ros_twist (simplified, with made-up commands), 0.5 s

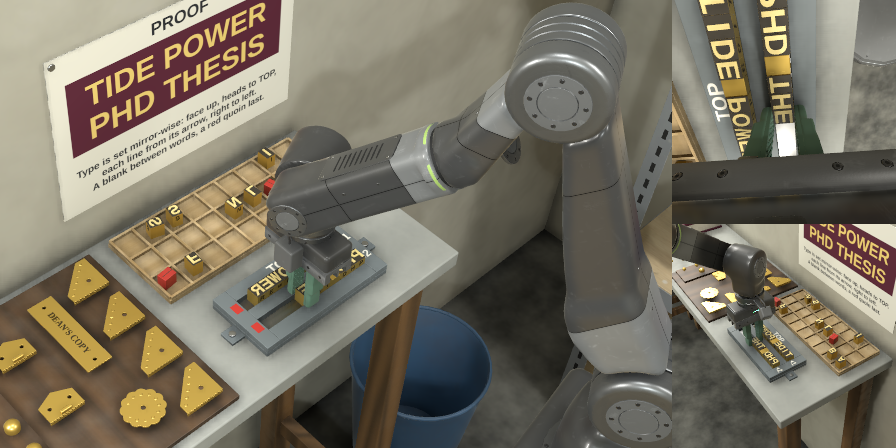R 493 76 32, 0 0 -100, -99 16 0, 20. Camera -40 883 1149, 37 -60 -71, -80 -59 8

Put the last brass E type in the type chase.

twist: {linear: {x: 0.000, y: 0.000, z: 0.005}, angular: {x: 0.00, y: 0.00, z: 0.00}}
gripper: {position: 0.035}
